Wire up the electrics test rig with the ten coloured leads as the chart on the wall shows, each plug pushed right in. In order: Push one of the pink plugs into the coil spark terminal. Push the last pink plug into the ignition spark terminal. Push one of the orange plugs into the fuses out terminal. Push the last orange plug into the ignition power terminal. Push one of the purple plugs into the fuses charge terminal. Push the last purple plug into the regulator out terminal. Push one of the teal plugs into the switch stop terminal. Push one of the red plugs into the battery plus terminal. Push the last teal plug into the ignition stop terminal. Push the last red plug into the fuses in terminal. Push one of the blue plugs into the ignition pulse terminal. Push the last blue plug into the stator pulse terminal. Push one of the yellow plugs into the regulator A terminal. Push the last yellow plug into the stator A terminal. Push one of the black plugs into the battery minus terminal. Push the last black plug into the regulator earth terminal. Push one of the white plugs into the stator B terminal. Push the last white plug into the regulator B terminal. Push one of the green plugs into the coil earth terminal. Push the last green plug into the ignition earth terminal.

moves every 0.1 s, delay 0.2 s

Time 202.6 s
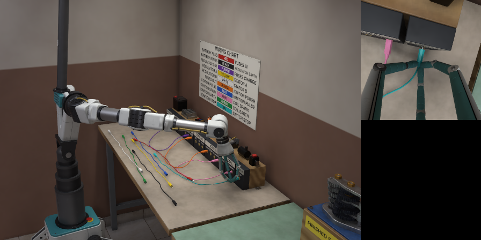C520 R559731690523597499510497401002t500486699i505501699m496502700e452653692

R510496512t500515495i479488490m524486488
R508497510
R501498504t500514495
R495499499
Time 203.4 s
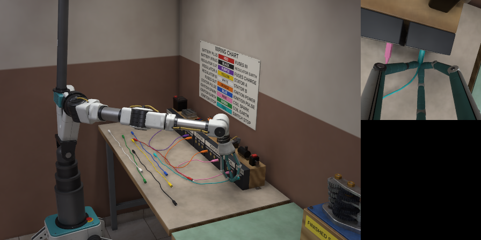C520 R561731691523597499511497401001t500488698i504502700m496503701e453654695

hold
hold
Rt500495499i503503500m496502499
Rt500497498
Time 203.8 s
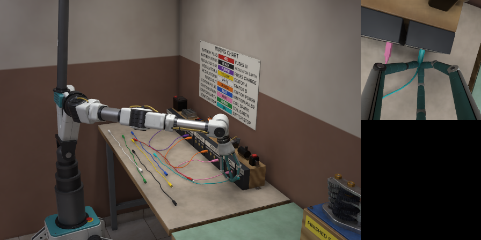C520 R561731691524597499510497401001t500488698i504502700m497502701e453654694

Rt500497498
Rt500494500i501501500
Rt500491502
Rt500492503
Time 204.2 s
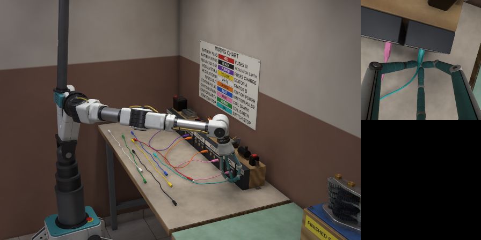C520 R561731691524597499510497401009t500484696i507505700m493504700e453654694

hold
Rt500498501
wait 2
R491487498500498500500
R485475496500494499500
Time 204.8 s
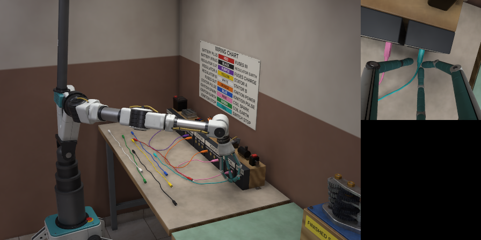C520 R561731691524597499510497401016t500474699i507504699m493504700e453654694

R474466496501484496500
R465466501501473494500
R456474518502467494500
R450484537502466496500
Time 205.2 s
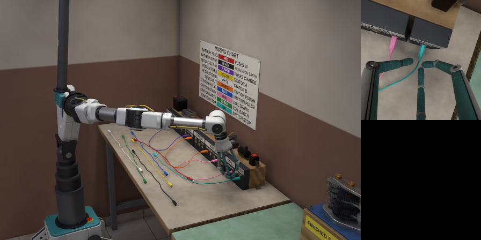C520 R556724690526597502520497402016t500474699i507504699m493504700e449651688

R447492554502469498500
R447497562501472500500
R447499566501473500500
R447500566501474501500
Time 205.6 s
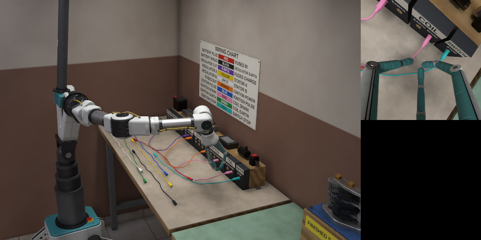C520 R542719702528595513553496415016t500474699i507504699m493504700e435654673

R448501566502474501500
R448500566502474501500
R448500566502474501500
R448501567502474500500
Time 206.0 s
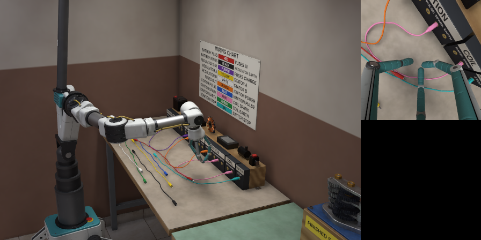C520 R525720723523595521575496434016t500474699i507504699m493504700e429658668

R448501567502474500500
R448501567501474500500
R448500567501474501500
R449500567501474501500
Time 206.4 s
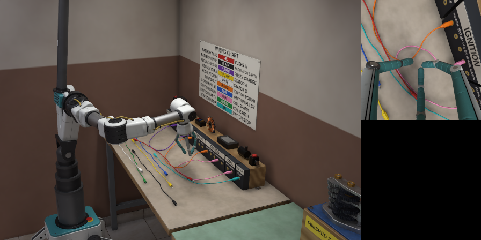C520 R509720745516595528591497458016t500474699i507504699m493504700e428659668

R449501567502474501500
R448501567502474501500
R448501567502474501500
R448501568501474501500
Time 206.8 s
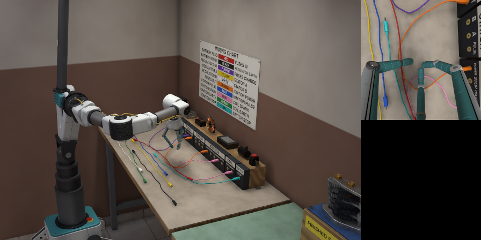C520 R492721767507595532599498486016t500474699i507504699m493504700e433657672

R448502568501474501500
R448503568501474501500
R447505568501474501500
R447506568501475501500
